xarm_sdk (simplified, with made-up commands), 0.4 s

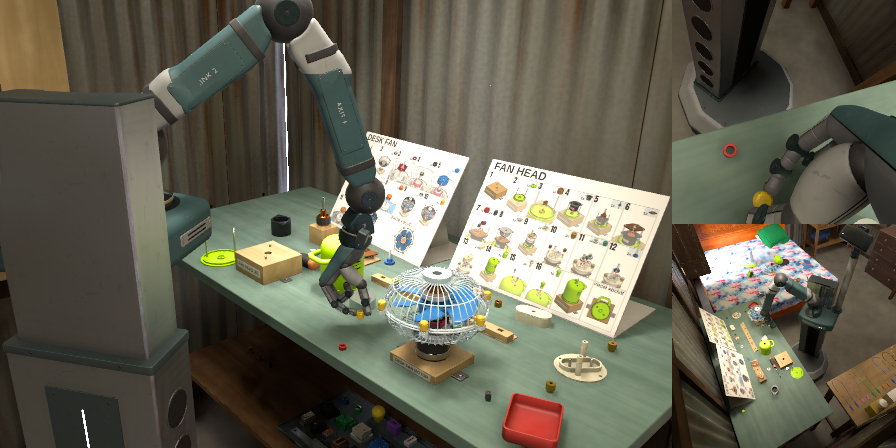R 201 -357 51, -12 -43 -89, 0 90 -44, 9, tips 19 17 125, 21 41 117, 5 40 64. Base. Camera -836 -598 615, 91 24 -33, 26 -97 0
arm.set_servo_cartesian([200.6, -356.6, 50.7, -153.9, -6.1, 177.0])
arm.set_gripper_position(78)
arm.move_thumb(19.3, 17.1, 125.0)
arm.move_index(21.2, 41.5, 116.7)
arm.move_middle(5.4, 40.3, 64.2)
base.move(0.0, 0.0, 0.0)

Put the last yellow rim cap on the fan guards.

arm.set_servo_cartesian([206.4, -376.9, 153.2, -154.4, -6.3, 177.1])
arm.set_gripper_position(49)
arm.move_thumb(19.6, 19.7, 124.8)
arm.move_index(20.8, 40.4, 116.1)
arm.move_middle(5.5, 40.4, 64.2)
base.move(0.1, 0.0, 0.0)
